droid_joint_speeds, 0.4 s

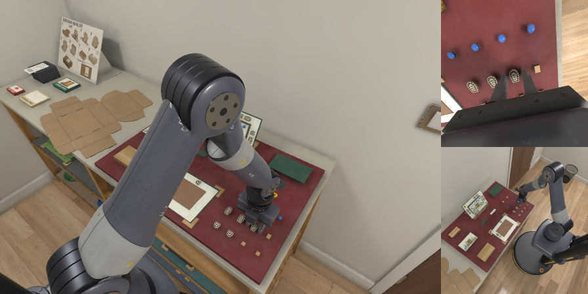R joints 18 48 99 0 32 -18, 448 -126 41, 0 0 -100, 0 -100 0, 32. Torso joints 545. Base. Camera 61 -285 764, 58 43 -69, 59 -81 -1

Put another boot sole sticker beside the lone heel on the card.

[0.00, 0.01, -0.01, 0.00, 0.00, 0.00, 0.86, 0.000, 0.000, 0.000, 0.000]
